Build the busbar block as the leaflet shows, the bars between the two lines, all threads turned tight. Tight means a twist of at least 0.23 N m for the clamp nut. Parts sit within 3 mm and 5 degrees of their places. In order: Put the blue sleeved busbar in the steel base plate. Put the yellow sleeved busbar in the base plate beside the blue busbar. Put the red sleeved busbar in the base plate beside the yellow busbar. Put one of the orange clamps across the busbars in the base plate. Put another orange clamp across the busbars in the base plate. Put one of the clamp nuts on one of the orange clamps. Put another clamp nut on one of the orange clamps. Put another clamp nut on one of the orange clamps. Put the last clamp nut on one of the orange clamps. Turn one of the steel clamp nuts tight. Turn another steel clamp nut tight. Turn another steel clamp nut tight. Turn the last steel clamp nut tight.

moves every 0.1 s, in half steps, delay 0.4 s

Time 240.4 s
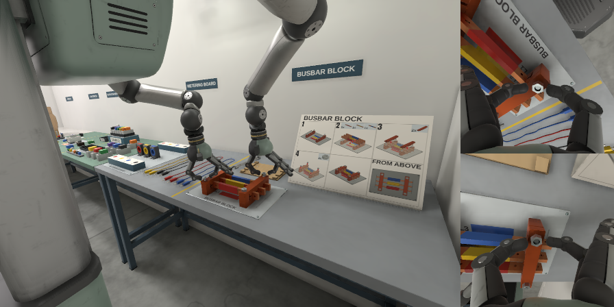C517 R524581430510599496592489463023t500478629i523600632m500519630r477602629e543460383 L468580431511599501401511492023t500521629i523399631m500481631r477399631e396492463

R500498498500522500500t500504500m500495500 L500500498500522500500t500501500m500505500
R500498498500540500500t500500499m500498499 L500500498500542500500t500499498i500498498m500503498r500498498
R500500498500562500500t500504497i500501499m500492495r500497503 L500500498500562500500t500495496i500501500m500509494r500501500
R499500496500588500500t500507495i500497502m500486491r500494505 L498500499500588500500t500491494i500503503m500514491r500504503
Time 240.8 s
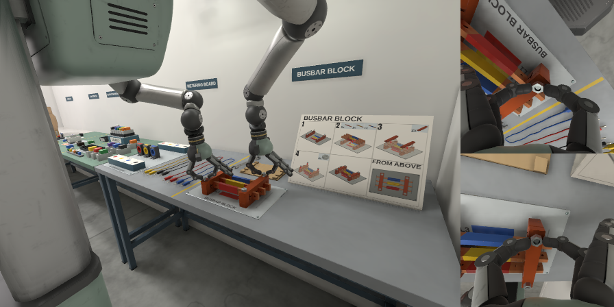C517 R524581430510599496591489459015t500482629i523600632m500514631r477602629e543461383 L468580431512599501401512496014t500518630i523400631m500486631r477400631e396492463

R500500498500608500500t500509495i500494504m500485491r500494505 L498500499498608500500t500490494i500506504m500514491r500506505
R500500498500614502500t500510494i500494505m500484491r500494505 L498498499500612502500t500490495i500506504m500515492r500505504
R499500496500616502500i500496503r500494505 L500498498500616502500i500506504r500503502e538472513
R499500496500614500500i500498501r500493505 L500500498500616500500i500507504m500516491r500503502
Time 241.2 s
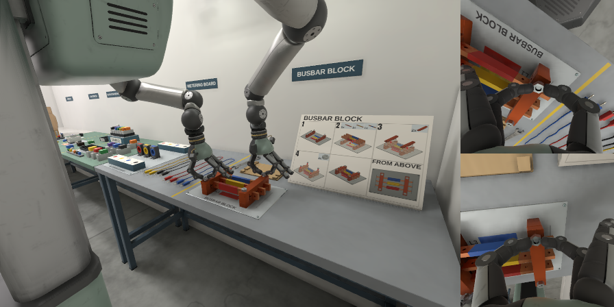C517 R524581430508599492569489428012t500483629i523599632m500513630r477602630e543465381 L468580430511599496407512534012t500518629i523402633m500487630r477402633e397489464

R500500498500616500500r500493505 L500500498500616500500t500490495i500507504
R500500498500618500500i500498501r500493504 L500500498500618500500i500507504r500503502
R501500498500616500500i500496502r500493504 L500500498500616502500i500507504r500503502e554472501
R501500496500614500500t500510494i500495503r500493504 L500500498500616502500i500507504
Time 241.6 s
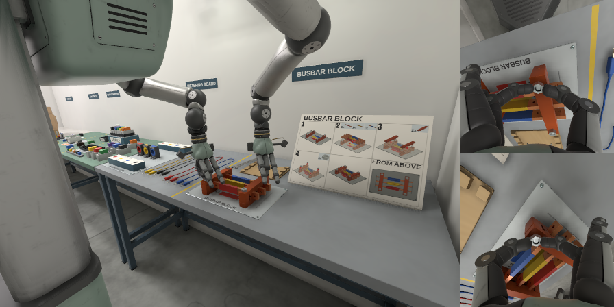C517 R524581430498599489481489402011t500483629i523590639m500512630r477593637e544472377 L468580430503599489474512596012t500517629i523410639m500487630r477409639e403484467

R501500496500614500500i500495503r500493504 L500500498500614500500
R501500496500616502500i500495503 L500500498500616500500
R501500496500616502500 L500500498500616502500
R501500496500616500500 L500500498500616502500
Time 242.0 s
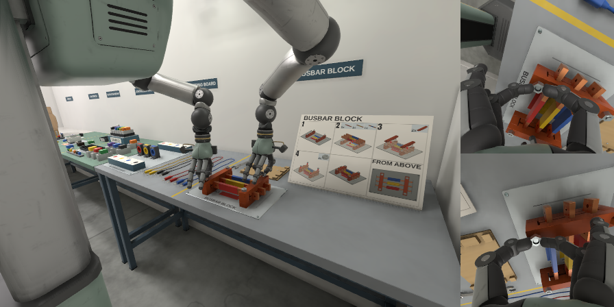C517 R523581430492599494418489444011t500483629i523587641m500512630r477586641e547479370 L468580430494599490548512587012t500517629i523417643m500487630r477412641e414478467

R503500495500616500500 L500500498500616500500e540472494
R503502495500616500500 L500500498498616500500
R501502496500616500500 L500500498500616502500
R501502496500616500500e490526486 L500500498500616500500
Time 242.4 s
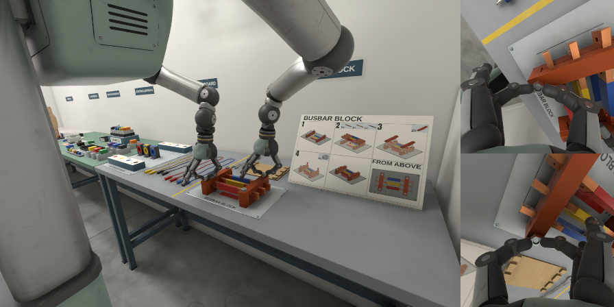C517 R523581431489599503404489527011t500483629i523582644m500512630r477581644e549486361 L467580431488599498598512519012t500517629i523421645m500487630r477413641e423473466

R501502494500616500500 L500500498500616500500
R501502494500616500500 L500500498500616500500
R501502494500614500500e479522505 L500500498500614502500
R501502494500600500500e490496519 L499500496500600502500
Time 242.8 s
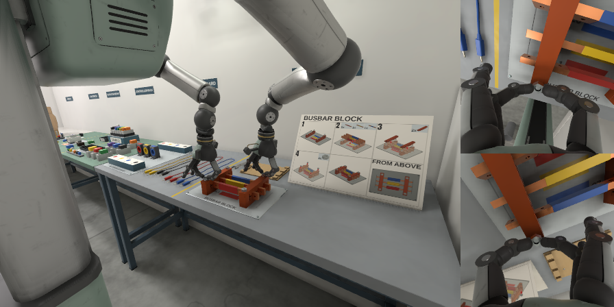C517 R524581431495599510459489591011t500484629i523582644m500512630r477580644e548492356 L468580431491599508577512437012t500517629i523421645m500487630r477413641e429467466

R501502494500580500500e499482523 L500500498500582500500
R501502494500548500500 L500500498500548500500
L500500498500516500500
hold
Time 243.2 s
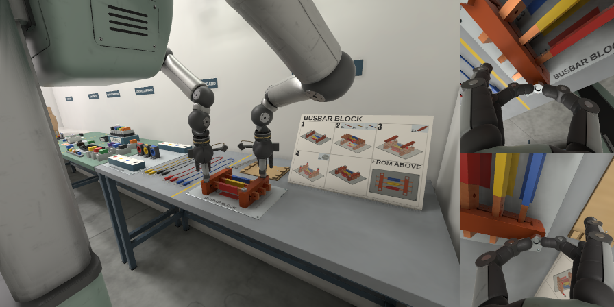C517 R524581431504599510542489590011t500484628i523582644m500513630r477580644e545496357 L468580431500599512503512401011t500517629i523421645m500487630r477413641e432461466

hold
R500498498500500500500
hold
hold
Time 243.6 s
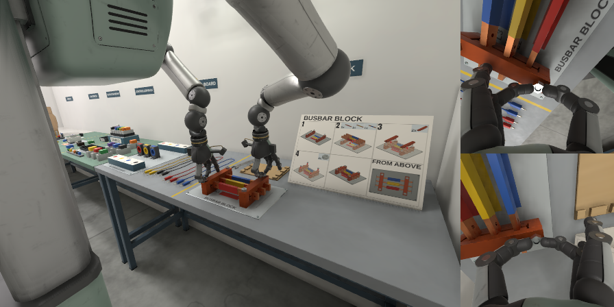C517 R524581431507599508567489574011t500484629i523582644m500512630r477580644e545494358 L468580431503599511472512405011t500517629i523421645m500488630r477413641e432459466

hold
R500498498500500500500
hold
hold
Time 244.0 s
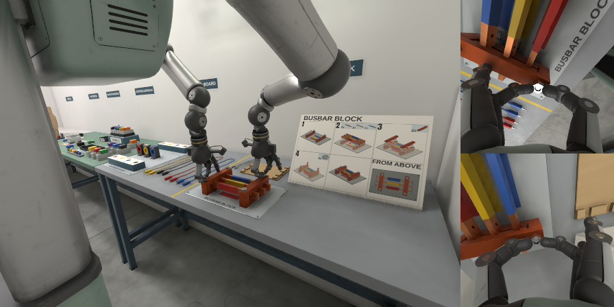C517 R524581431507599508567489573011t500484629i523582644m500512630r477580644e545494358 L468580431503599511473512405011t500517629i523421645m500488630r477413641e432459466

hold
Rt500509495m500485491r500499500 Lt500491495i500501500m500515491
R499500496500496500500t500504498m500492496 L500500498500498500500t500496498m500508496
R501502494500492498500t500499500m500499500r500501500 L499500496500496500500t500501500i500499500m500501500
R501502494500486498500m500501500r500501500e507488504 L499500496500488500500i500499500m500499500
R501500496500476500500e514478507 L499498496500476500500t500501500
R499500496500450500500t500498500m500501500 L498498499500452500500t500501500m500499500
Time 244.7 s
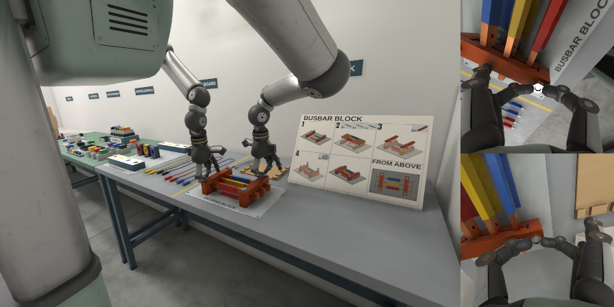C517 R524581431507599508568489573011t500483629i523582644m500512630r477579645e545494358 L468580431503599511473512404011t500517629i523421645m500488630r477413641e431459466

R498498499500426500500t500498500m500502500 L498498499500428500500t500502500m500498500
R498498499500406500500t500494500i500503499m500506500r500502499 L500498498500408500500t500506500i500497499m500494500r500498499
R496498499500396500500t500494500i500511493m500509500r500511493e517470504 L500500498502396500500t500507500i500488493m500491500r500492494
R496498499500392500500t500496500i500515490m500509500r500512492 L498500499502392500500t500505500i500484490
